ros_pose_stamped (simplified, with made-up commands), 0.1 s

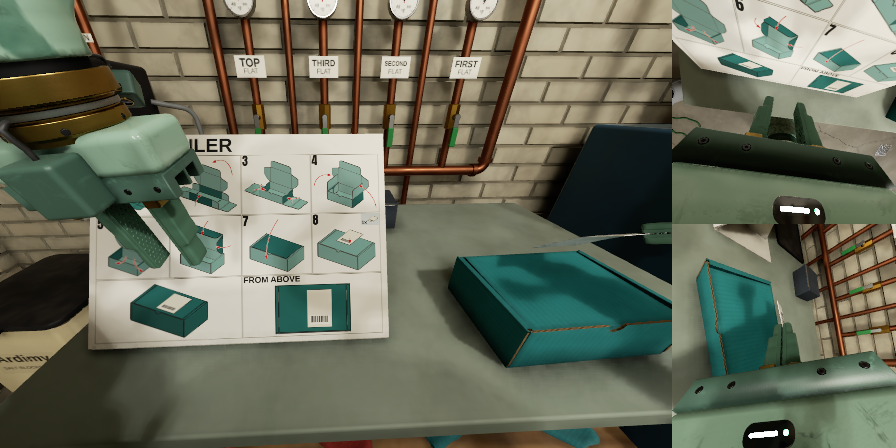R 527 -336 1027, 60 65 -47, 54 11 84, 0. L 452 187 1023, 21 -6 -98, 10 -99 8, 30. Base. Head 5 28. Camera 280 8 1154, 88 8 -47, 9 -100 0
right_pose: {position: {x: 0.5274, y: -0.3361, z: 1.0268}, orientation: {x: 0.438, y: 0.735, z: 0.505, w: 0.109}}
right_gripper: {position: 0.0002}
left_pose: {position: {x: 0.4518, y: 0.1869, z: 1.0226}, orientation: {x: 0.993, y: 0.054, z: 0.103, w: 0.035}}
left_gripper: {position: 0.0300}
base: {forward: 0.0000, left: 0.0000, turn_left: 0.000}
head: {pan: 0.086, tilt: 0.489}

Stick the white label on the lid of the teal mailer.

right_pose: {position: {x: 0.5272, y: -0.3337, z: 1.0206}, orientation: {x: 0.437, y: 0.735, z: 0.507, w: 0.111}}
right_gripper: {position: 0.0000}
left_pose: {position: {x: 0.4515, y: 0.1867, z: 1.0229}, orientation: {x: 0.993, y: 0.054, z: 0.104, w: 0.035}}
base: {forward: -0.0001, left: -0.0002, turn_left: -0.001}
